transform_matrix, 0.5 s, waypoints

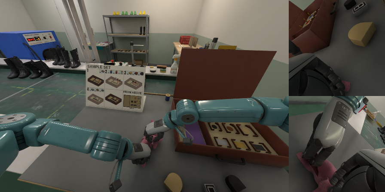R 400 -42 45, 0 0 -100, 14 99 0, 1, tips 15 41 123, 21 58 124, 4 57 125. L 320 17 15, -3 6 -100, -44 90 7, 0, tips 16 -46 121, 20 -55 124, 4 -55 123. Base. Head 0 37. Camera 161 0 490, 80 0 -60, 0 -100 0
right matrix: -0.991 0.137 0.003 0.400 0.137 0.991 0.001 -0.042 -0.003 0.002 -1.000 0.045; gripper: 0.001; thumb: 0.015 0.041 0.123; index: 0.021 0.058 0.124; middle: 0.004 0.057 0.125
left matrix: -0.899 -0.437 -0.026 0.320 -0.438 0.897 0.062 0.017 -0.004 0.067 -0.998 0.015; gripper: 0.000; thumb: 0.016 -0.046 0.121; index: 0.020 -0.055 0.124; middle: 0.004 -0.055 0.123
base: 0.000 0.000 0.000
head: 0.002 0.649

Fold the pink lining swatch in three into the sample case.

right matrix: -0.989 0.145 -0.005 0.400 0.146 0.989 0.000 -0.043 0.005 -0.001 -1.000 0.047; gripper: 0.000; thumb: 0.016 0.049 0.119; index: 0.020 0.051 0.122; middle: 0.005 0.053 0.123
left matrix: -0.899 -0.437 -0.027 0.320 -0.438 0.897 0.065 0.017 -0.004 0.070 -0.998 0.020; thumb: 0.017 -0.051 0.119; index: 0.020 -0.050 0.122; middle: 0.004 -0.054 0.123
head: 0.017 0.644
